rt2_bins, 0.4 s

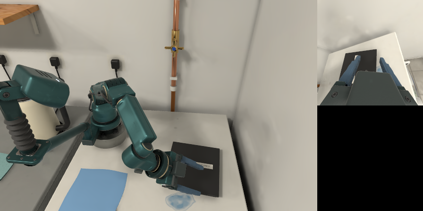R 343 -256 945, 68 30 -67, -11 -86 -50, 60. Camera 280 -692 1497, -9 82 -57, 99 10 0

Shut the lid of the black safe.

0 128 128 141 128 128 128 65
